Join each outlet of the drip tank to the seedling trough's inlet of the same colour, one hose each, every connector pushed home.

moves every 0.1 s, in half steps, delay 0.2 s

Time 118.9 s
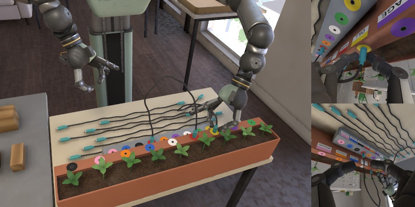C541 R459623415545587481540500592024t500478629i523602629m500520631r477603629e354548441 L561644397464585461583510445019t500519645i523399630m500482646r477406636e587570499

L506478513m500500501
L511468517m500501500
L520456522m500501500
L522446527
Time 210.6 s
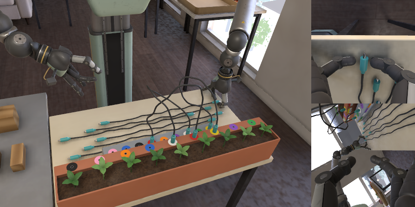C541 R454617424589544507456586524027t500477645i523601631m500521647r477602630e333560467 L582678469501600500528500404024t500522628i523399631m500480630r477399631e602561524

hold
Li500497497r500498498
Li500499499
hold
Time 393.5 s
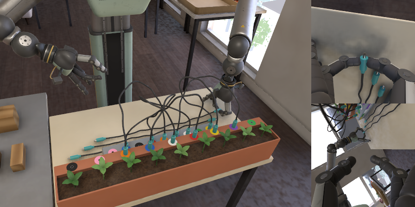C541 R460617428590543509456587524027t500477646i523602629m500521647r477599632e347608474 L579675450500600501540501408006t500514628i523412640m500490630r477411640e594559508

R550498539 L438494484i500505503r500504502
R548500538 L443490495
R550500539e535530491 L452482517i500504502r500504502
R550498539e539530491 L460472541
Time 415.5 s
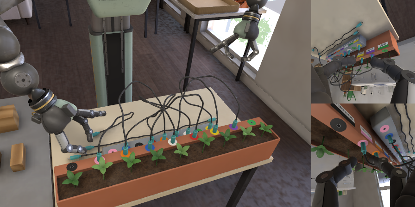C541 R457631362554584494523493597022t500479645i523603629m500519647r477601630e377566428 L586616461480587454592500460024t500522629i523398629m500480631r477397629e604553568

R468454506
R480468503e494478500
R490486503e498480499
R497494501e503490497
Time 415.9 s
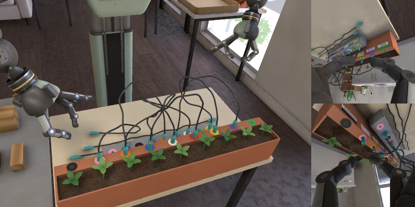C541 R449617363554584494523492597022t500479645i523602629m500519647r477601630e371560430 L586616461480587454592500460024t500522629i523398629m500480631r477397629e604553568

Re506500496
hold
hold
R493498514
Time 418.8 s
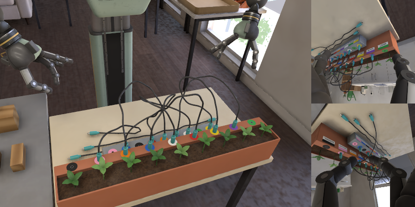C541 R428612401554584494523492597022t500479645i523602629m500519647r477601630e338558458 L586616461480587454592500460124t500570647i523398629m500428647r477397629e604553568

Rt500492503m500508502
Rt500474506m500525505
Rt500459504m500543503
Rt500454499m500546498
Rt500466496m500534495
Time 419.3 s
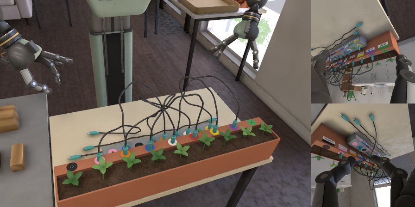C541 R428612401554584494523492597048t500467649i523602629m500533651r477601630e338558458 L586616461480587454592500460126t500575645i523398629m500427646r477397629e604553568

hold
Rt500489496
R499498502m500502499
Rt500498498m500499499r500501499 L497498501t500499500m500502500
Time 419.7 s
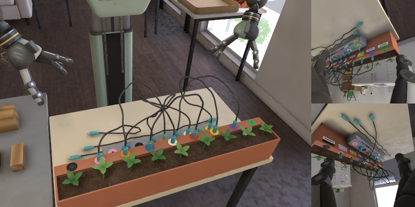C541 R428612401554584494523492597126t500429647i523602629m500573647r477601630e338558458 L586616461480587454592500460126t500575645i523398629m500427646r477397629e604553568

R501500504499500502500t500503499m500495500 L487498500501494503500t500495500m500506500
R503504510499498504500t500507499m500492500 L475498498504488508500t500492500m500509500
R505508515500494506500t500509500m500490500 L456498493507478517500t500490500m500510500
R509510518499492508500t500510500m500489500 L440498490509470522500t500490499m500510500
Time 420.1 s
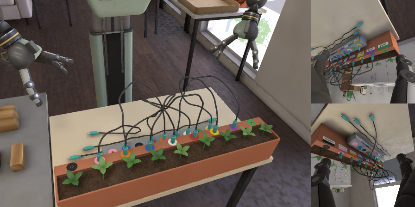C541 R428612401553584494523492597126t500427645i523602629m500572647r477601631e338558458 L585616461480587454592501462126t500574645i523398629m500429647r477397629e604553568

R513514524498490512500t500509500m500489500 L429498486510464525500t500491499m500511500
R515518529497488514500t500507500m500489500 L422498485512462527500t500493500m500511500
R518522534497486516500t500506500m500489500 L420498487511460529500t500493500m500512500
R519524536498484518500t500506500m500489500 L422496487511460529500t500493500m500512500
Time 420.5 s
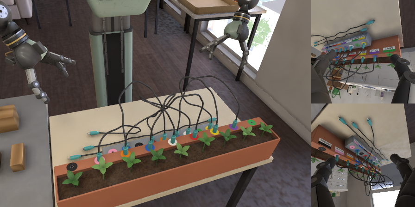C541 R430615404548588496518494598103t500438645i523602629m500559647r477600631e340559455 L573616458477586455597517483103t500562645i523398629m500442647r477397629e605552563

R521526537498484518500t500507499m500489496e527494465 L424496486511462529500t500493500m500512500e499486460
R523528538498484518500t500508499m500489491e532488464 L422498485513462528500t500492500m500512500e498482451
R520530533498486518500t500508499m500489487e533488465 L422498485513462528500t500491500m500512500e500488451
R517534529498486518500t500508498m500490487e536490464 L420498487511460529500t500491500m500512500e498492453
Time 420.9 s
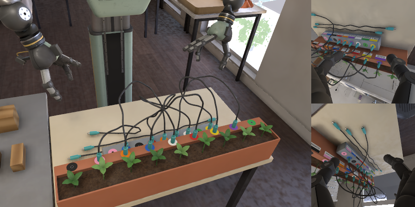C541 R434621413535593500505498600080t500446645i523602629m500543645r477600631e347558448 L554616454471584455590540517079t500555645i523398629m500457647r477397629e605548553

R517536523498486516500t500509495m500490491e540490465 L422498487511460529500t500491500m500512500
R516538521499488515500t500509492m500490496e535490466 L424496488511460529500t500491500m500512500
R514542514498490512500t500510489m500489499e536492470 L422496485511460529500t500491500m500505500
R514546509498490512500t500510488m500495500e538494469 L422496487512462527500t500491500m500505500
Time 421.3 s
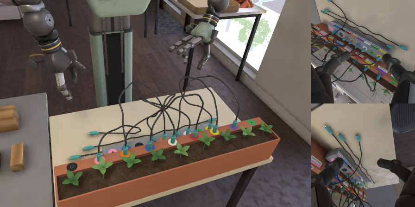C541 R438630418523597501495500600057t500455643i523602629m500530631r477600631e355556441 L537616450467582453570555546057t500545645i523398629m500471647r477397629e605547542

R512550508498490512500t500510491m500495500e544492471 L426500489512464527500t500490500m500503500
R513548507499490510500t500509495m500497500e543492473 L434500489510468525500t500488500
R514546507498490512500t500507498e547490470 L450496493506474519500t500487500
R514548507498490512500t500506500e553494470 L467496497504482512500t500496499m500506499
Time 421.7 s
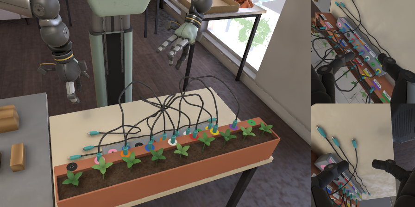C541 R440639420515599502488500599038t500467631i523602629m500523631r477600631e361555436 L522616447464579450545561565043t500537646i523398629m500477647r477397629e603545532

R513548507499490510500t500507501e547504474 L485498501t500488496i500504503m500519493r500502502
R511546504499492510500t500503500m500497499 Lt500497499i500499500m500499500r500500499
R512546502499492510500t500505498i500496504m500491496r500499500 Lt500497500m500500499r500500499
R511544500497494508500t500501500i500501500m500500501r500502498 Lt500500501m500490503
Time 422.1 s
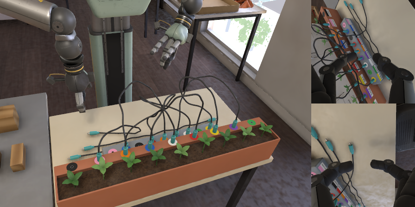C541 R443651421505600501480500598027t500475629i523602629m500520631r477600631e374555429 L515615445464578448529562573020t500525644i523400631m500488644r477398630e601545524

R511542493498496506500t500501500i500500499m500499500 Lr500496496
R510538489499496504500t500501501m500505502 Lr500496496
R510536484i500502498 Lr500496496
R509534482500498500500i500502498r500504496 Lr500496496
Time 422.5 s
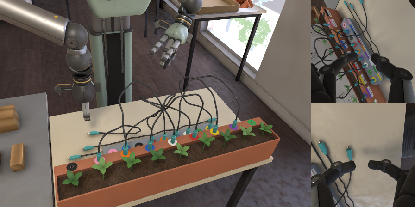C541 R446661420499600500476499597022t500477629i523601631m500517630r477599632e381559426 L515615445464578448529562573026t500524645i523398629m500480646r477401632e601545524

R509530482 Lr500496496
R508526484i500504496 Lr500496496
R507520486i500503497r500502498
R504516489i500503498
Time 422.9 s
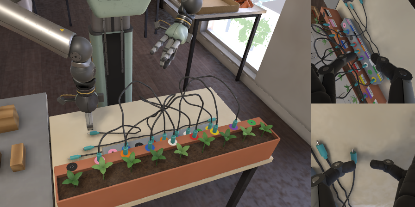C541 R448669416499600501474499597024t500478629i523599632m500520630r477599632e385563425 L515615445464578448530562573027t500524645i523398629m500479646r477401632e601545524

R503510492
R501506496i500504496 Lr500496496
R501502498i500502498r500502498
R500500500
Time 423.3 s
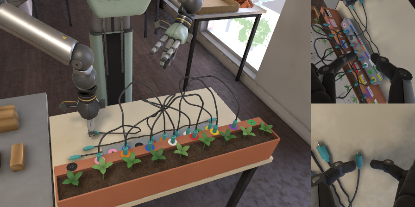C541 R449672413499600500474499597024t500478629i523600631m500520630r477598633e387564425 L515615445464578448530562573027t500524645i523398629m500479646r477401633e601545524

hold
Rr500505495 Lr500496496
R499500502r500506495
R498504499500504500500
R499506497500506500500
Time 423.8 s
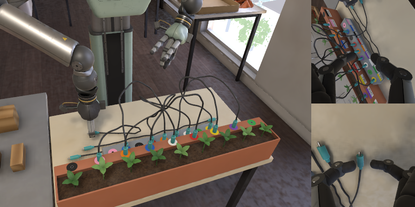C541 R449672413499600500474500597024t500478629i523602629m500520630r477597634e387565425 L515615445464578448530562573027t500524645i523398629m500479646r477402633e601545524

R501508498500506500500 Lr500496496
R500510500
R500510500
R500508500
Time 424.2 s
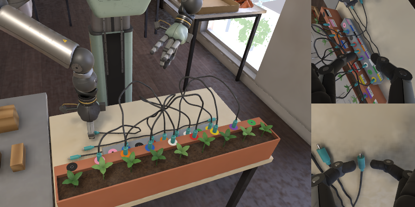C541 R449674412499600500478499597024t500478629i523602629m500520630r477602630e388566425 L515615445464578448529562573027t500524645i523398629m500479646r477402633e601545524

R499508502 Lr500496496
R499510502
R499510502
R499510502
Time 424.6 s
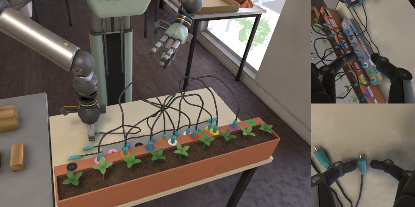C541 R449677412499600500478499598024t500478629i523602629m500520630r477603629e388568425 L515615445464578448530562573027t500524645i523398629m500479646r477402633e601545524

R499508502 Lr500496496
R499498502
hold
hold
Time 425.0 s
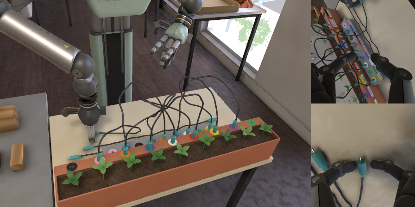C541 R449678412499600500478500598024t500479628i523602629m500520630r477603629e389568425 L515615445464577448530562572027t500524645i523398629m500479646r477403634e601545524

hold
Lr500496497
hold
Rt500502500m500497500
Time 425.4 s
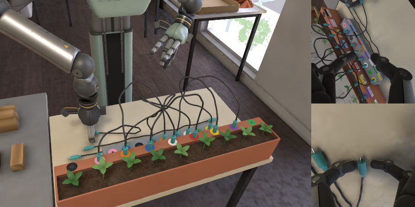C541 R449678412499600500478499598024t500479629i523602629m500520630r477603629e389568425 L515615445464578448530562573027t500524645i523398629m500479646r477403634e601545524

R499500502t500505500m500495500 Lr500496496
hold
Rm500495500 Lr500496497
Rt500503500m500495500
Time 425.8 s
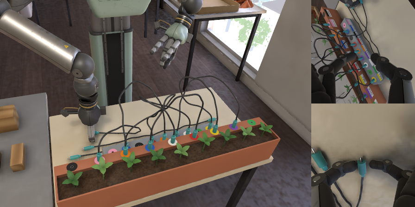C541 R449678412499600500478500598019t500481629i523602629m500517630r477603629e389568425 L515615445464578448530562573027t500524645i523398629m500479646r477400632e601545524

R499502502
Rt500503500m500495500 Lr500499499
Rt500499500m500499500
Rt500502498i500496503m500494497r500498502
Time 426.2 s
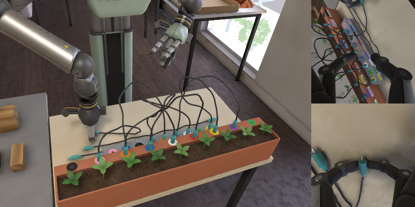C541 R449678412499600500478500598012t500484629i523602629m500513630r477603629e389568425 L515615445464578448530562573027t500524645i523398629m500479646r477397629e601545524

Rt500505496i500494505m500491494r500494505
R499500502t500506497i500494505m500490494r500492507
Rt500507497i500494505m500490495
Ri500494505
Ri500494505r500492506
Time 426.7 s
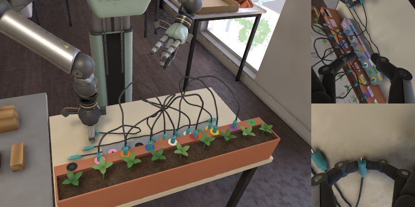C541 R449678412499600501478499598009t500484627i523599632m500511629r477600631e389568425 L515615445464578448529562573027t500524645i523398629m500479646r477398629e601545524

Ri500494505m500489495r500492506
R499500497t500510495i500494505m500484491r500492506 L496500501499498502500
R499496497t500515491i500494505m500476484r500494505 L489500500501496504500
R497486501t500517490i500493505m500475482r500494505 L479500499503490510500
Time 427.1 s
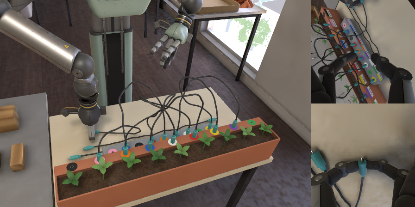C541 R449678412499600502478498598009t500485628i523597634m500511629r477598633e389568424 L515615445464578448530562573027t500524645i523398629m500479646r477398629e601545524

R495472509i500493505m500474481r500494505 L466502499504484518500
R492458516494500498500t500517490r500495504 L455502497504478525500
R488448521489496494500i500496503 L446502498505474529500
R488446521483490488500 L440504496505472529500
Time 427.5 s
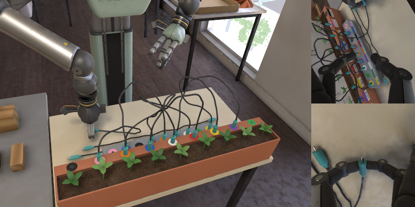C541 R449675413499600501478499598007t500486628i523591639m500510629r477592638e387567425 L511616444462575447519563575027t500524645i523398629m500479646r477398629e600547522

R487454512477486481500 L440506496506470532500e483524458
R490464503470482477500i500501500r500499500 L440504496506472532500e481522457
R491468501465478473500 L440504496506472532500
R493470502465478473500r500498501 L440504496504472531500
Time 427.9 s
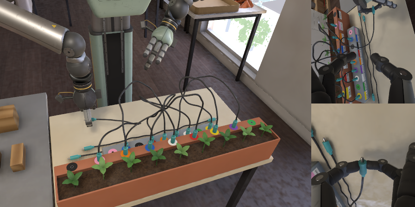C541 R447664416508599489473512595007t500486628i523588641m500511629r477589640e375562429 L498617443457569441489561579027t500524645i523398629m500479646r477398629e597551514

R491470501463478472500r500495503 L439504498506470532500
R492470499464480470500 L442504496506472532500
R492470499464478470500 L440504496506470532500
R494472498465480473500 L444504497505472529500e462560457
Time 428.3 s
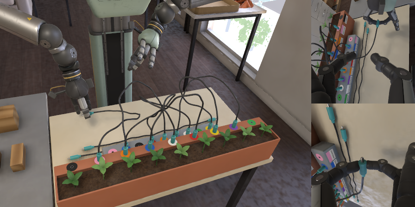C541 R446658415531589467463543583007t500486628i523588641m500511629r477587641e354564441 L485618441456561434458551575027t500524645i523398629m500479646r477398629e592558504

R496476499467480474500 L448504497503476527500e462608480
R498478499471482475500 L455504497504476525500e463638497
R503476499469482474500 L455502497503476527500e455630507
R505476498465480473500 L449502495503474529500e447620511
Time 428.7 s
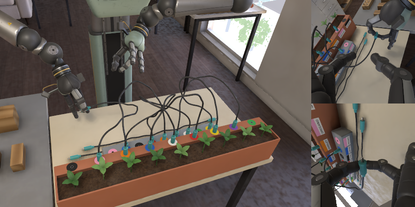C541 R445651414553570453464569563007t500486628i523587641m500511629r477583643e338566459 L473619439457554427434536566027t500524645i523398629m500479646r477398629e583574495

R505476498462478470500 L446508490505474529500e449592507
R507474498462478470500 L453514483503476527500e457546491
R510474497462478470500 L464522475502480520500e463518479
R511476498462478470500 L477530464501486515500e466512482
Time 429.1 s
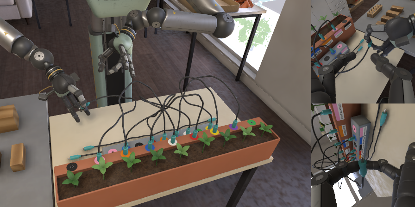C541 R446646413572546448472588539007t500486628i523587641m500511629r477583643e334567465 L462621437461548422417519553027t500524645i523398629m500479646r477398629e572599496

R511476498463478472500 L482534462500490513500e469512485
R510476497467480474500 L485532465499492508500e474506484
R509480499474486478500 L488524474500494506500e479504486
R506486502482490485500 L491516482
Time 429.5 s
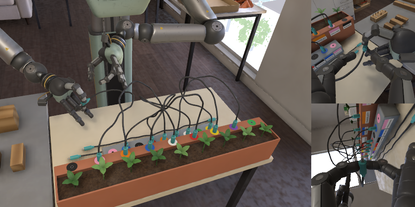C541 R447640412587514453489599509007t500486628i523587641m500511629r477583643e338573461 L456628430465545418410507543027t500524645i523398629m500479646r477398629e564604493

R504492501490494492500 L496508492499498502500
R504494501
R501498503498500499500
hold
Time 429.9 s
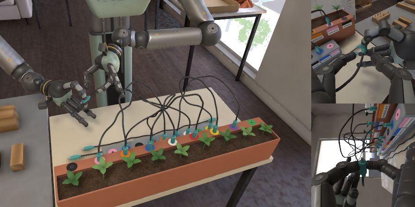C541 R448636412591497460500600494007t500486628i523587641m500511629r477583643e341577457 L454632425466544417408504540027t500524645i523398629m500479646r477398629e561604491

R501498503
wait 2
R503498503
hold
R503498503
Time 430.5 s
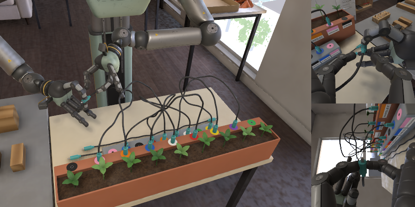C541 R448636412591497460501600493007t500486628i523587641m500511629r477583643e341578457 L454632425466544417408504540027t500524645i523398629m500479646r477398629e561604491

hold
hold
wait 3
L497504490500506500500
L493510478503512499500e498536529
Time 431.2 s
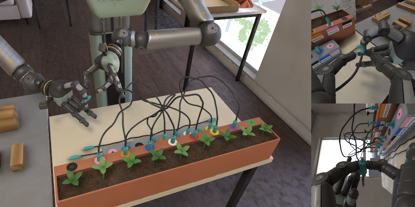C541 R449636412591497460501600493007t500486628i523587641m500511629r477583643e342578457 L454632425466544417408504540027t500524645i523398629m500479646r477398629e561604491

L492514474503512499500e491544533
L492516474503510499500
L493512478503506499500
L494506487
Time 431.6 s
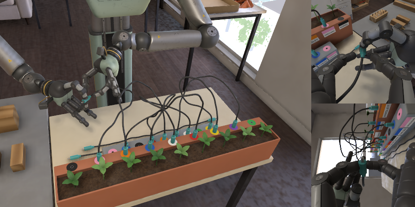C541 R449636412591497460500600493007t500486628i523587641m500511629r477583643e342578457 L452634421461546420411504545027t500524645i523398629m500479646r477398629e560610495

L495502496
hold
hold
hold
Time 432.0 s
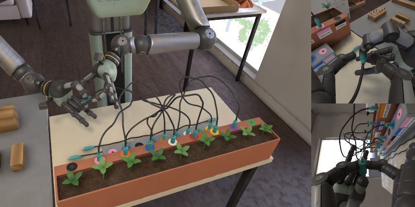C541 R449636412591497460501600493007t500486628i523587641m500511629r477583643e342578457 L450636417459547421412504548027t500524645i523398629m500479646r477398629e558612495

hold
hold
L503498503
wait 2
L501498503
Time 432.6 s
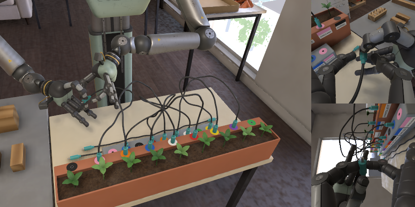C541 R449636412591497460501600493007t500486628i523587641m500511629r477583643e342578457 L451636417459547421412504548027t500524645i523398629m500479646r477398629e558612495

hold
Lt500499500m500501500
Lt500496500m500504500
L499498502
Lt500496500m500504500
Lt500496500m500504500
Lt500496500m500504500
Lt500496500m500504500
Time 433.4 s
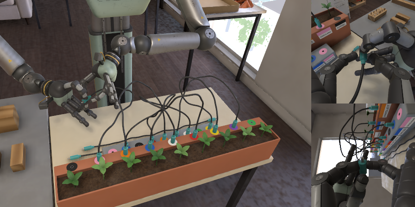C541 R449636412591497460501600493007t500486628i523587641m500511629r477583643e342578457 L450636417459547421412504548020t500520644i523398629m500482646r477398629e558612495

Lt500496500m500504500
Lt500496500m500504500
Lt500501500m500501500
Lt500495498i500502502m500509496r500502501
Lt500490496i500505504m500517492r500506505
Lt500485493i500506505m500523488r500506505
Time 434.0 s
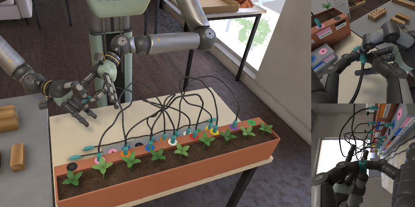C541 R449636412591497460501600493007t500486628i523587641m500511629r477583643e342578457 L450636417459547421412504548012t500516645i523398629m500487647r477398629e558612495

Li500506505r500506505
Lt500485494i500506505r500506505
Lt500486494i500506505r500507505
Li500507505r500507504
